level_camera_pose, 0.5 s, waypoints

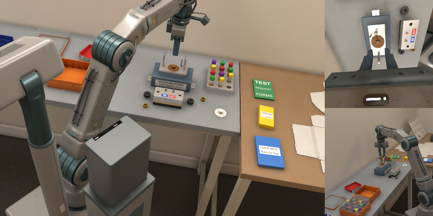R 121 765 1086, 0 100 -1, -14 -1 -99, 28. Base. Camera 931, 6 70 71, 100 -9 0
R530691521500600499486499401028 B500500500

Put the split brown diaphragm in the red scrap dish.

R530710522500600499486499401028
